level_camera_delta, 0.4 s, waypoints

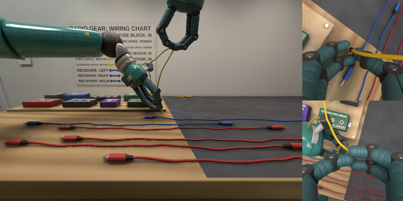R 65 -82 323, -14 91 39, 96 3 29, 0, tips 0 -6 129, 12 3 130, -12 4 131. L 21 85 317, 61 79 -9, 40 -41 -82, 0, tips 0 8 145, 12 -12 147, -12 -2 144. Base. Head 0 13. Camera 124, 0 22 98, 100 0 0

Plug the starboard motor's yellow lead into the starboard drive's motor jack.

R520514483496489494501t500505497i500497498m500497498 L460456500507481512500t500492496i500512495m500502499
